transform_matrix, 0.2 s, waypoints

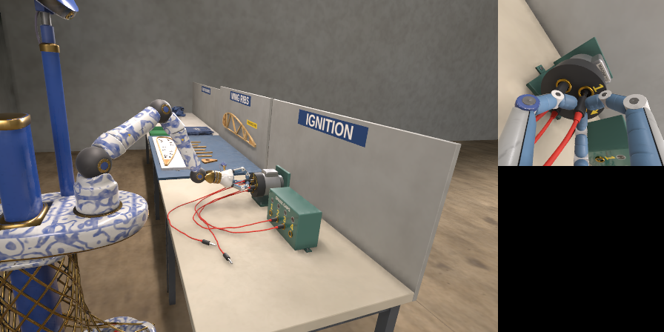R 702 172 119, 98 1 -18, 10 -86 50, 14, tips 0 -15 133, 13 8 132, -13 8 133. Base. Camera 198 -1091 625, 35 89 -30, 93 -35 7
matrix: 0.155 0.098 0.983 0.702 0.508 -0.861 0.006 0.172 0.847 0.499 -0.183 0.119; gripper: 0.014; thumb: 0.000 -0.015 0.133; index: 0.013 0.008 0.132; middle: -0.013 0.008 0.133
base: 0.000 0.000 0.000

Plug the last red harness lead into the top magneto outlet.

matrix: 0.156 0.098 0.983 0.703 0.508 -0.861 0.005 0.171 0.847 0.499 -0.184 0.119; gripper: 0.000; thumb: 0.000 -0.002 0.123; index: -0.004 -0.002 0.118; middle: 0.004 -0.002 0.118
